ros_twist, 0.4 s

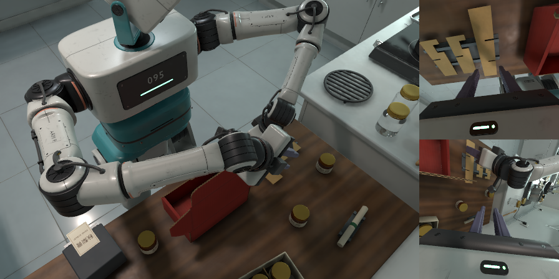R 497 144 284, 0 71 -71, 0 71 71, 25. L 299 234 57, -34 1 -94, 0 -100 0, 59. Base. Camera 731 -290 928, -49 39 -78, 63 78 0

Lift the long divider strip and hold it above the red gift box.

right_twist: {linear: {x: 0.000, y: 0.000, z: 0.000}, angular: {x: 0.00, y: 0.00, z: 0.00}}
right_gripper: {position: 0.025}
left_twist: {linear: {x: -0.009, y: -0.002, z: -0.024}, angular: {x: 0.00, y: 0.00, z: 0.00}}
left_gripper: {position: 0.059}
cmd_vel: {linear: {x: 0.000, y: 0.000}, angular: {z: 0.000}}
